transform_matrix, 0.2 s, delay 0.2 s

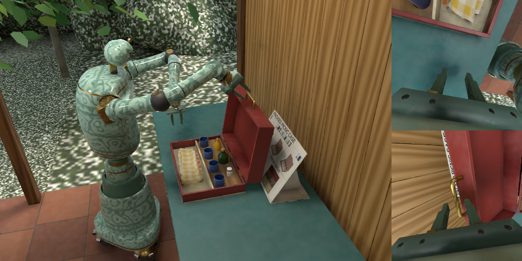R 738 -240 420, 71 9 -70, -69 -9 -71, 36. L 383 46 127, 1 1 -100, -99 -14 -1, 41. Base. Camera 465 -1765 1155, 1 86 -52, 100 -5 -6
right matrix: 0.131 -0.694 0.708 0.738 -0.991 -0.093 0.093 -0.240 0.001 -0.714 -0.700 0.420; gripper: 0.036
left matrix: 0.141 -0.990 0.014 0.383 -0.990 -0.141 0.006 0.046 -0.004 -0.015 -1.000 0.127; gripper: 0.041
base: 0.000 0.000 0.000

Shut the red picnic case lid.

right matrix: 0.131 -0.695 0.707 0.766 -0.991 -0.093 0.092 -0.235 0.002 -0.713 -0.701 0.393
left matrix: 0.140 -0.990 0.012 0.383 -0.990 -0.140 0.006 0.046 -0.005 -0.012 -1.000 0.127
